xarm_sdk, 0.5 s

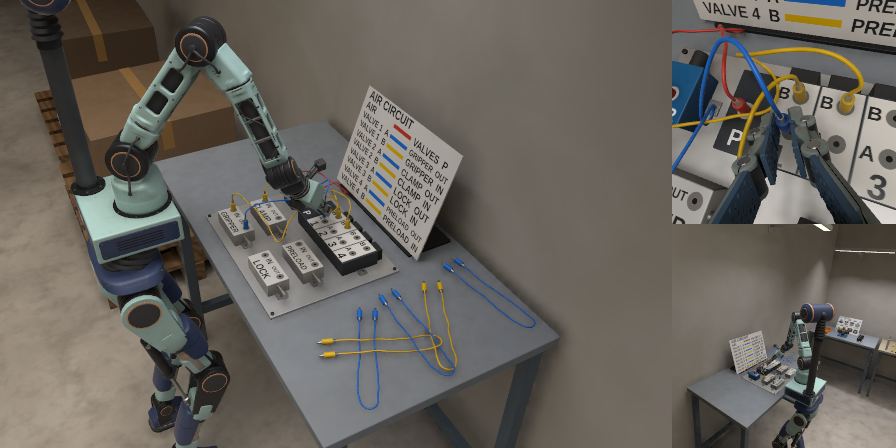R 481 -153 95, 55 32 -77, 50 -87 -1, 13. Base. Camera -188 -1448 1161, 38 70 -61, 88 -48 1
arm.set_servo_cartesian([480.8, -153.0, 95.1, -179.4, -39.4, 29.4])
arm.set_gripper_position(78)
base.move(0.0, 0.0, 0.0)

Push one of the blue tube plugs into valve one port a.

arm.set_servo_cartesian([480.7, -152.9, 78.9, -179.4, -39.4, 29.3])
arm.set_gripper_position(0)
base.move(0.1, 0.0, 0.0)
